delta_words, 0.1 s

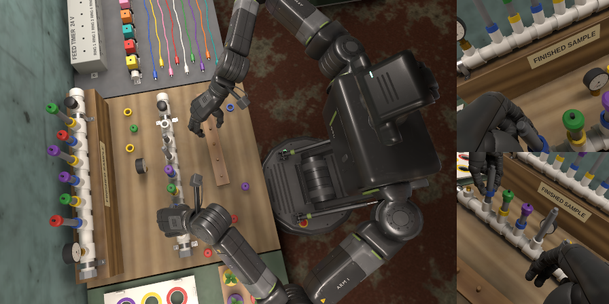R -54 880 328, 11 97 -22, -90 0 -43, 42, tips 15 18 124, 24 75 125, 6 75 125, -10 40 66, -21 39 59. L -150 884 84, -6 96 29, 98 0 19, 12, tips 15 -28 124, 15 -64 125, 7 -45 62, -10 -42 56, -22 -42 51. Base. Camera 991, 0 96 28, 100 0 0

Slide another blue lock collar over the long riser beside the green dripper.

Rt500500500i500499500m500500500r500500499l500500500 L right 1 down 20 close 12t501489497i502510497m500500500r500500500l500500500 B500500500
